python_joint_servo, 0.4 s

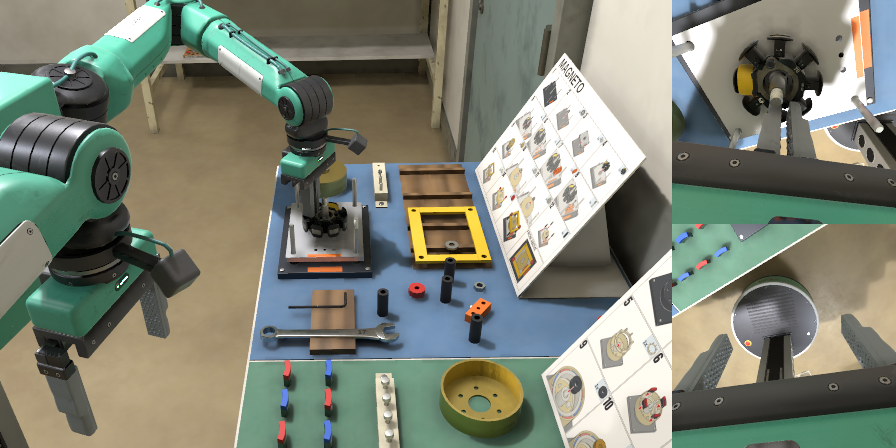R joints 109 40 -80 125 -65 99 -92, 403 -129 284, 0 0 -100, 0 -100 0, 110. L joints 70 100 -81 130 86 -80 20, 349 484 64, 0 0 -100, -18 -98 0, 7. Torso joints 578. Base. Camera 730 -471 731, -27 78 -57, 95 31 -2
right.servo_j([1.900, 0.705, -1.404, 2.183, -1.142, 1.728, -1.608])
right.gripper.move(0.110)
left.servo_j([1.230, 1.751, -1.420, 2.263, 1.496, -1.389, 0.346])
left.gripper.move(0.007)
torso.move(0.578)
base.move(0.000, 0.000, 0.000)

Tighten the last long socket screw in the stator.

right.servo_j([1.901, 0.705, -1.403, 2.182, -1.140, 1.729, -1.608])
left.servo_j([1.228, 1.751, -1.418, 2.269, 1.492, -1.386, 0.480])
left.gripper.move(0.018)
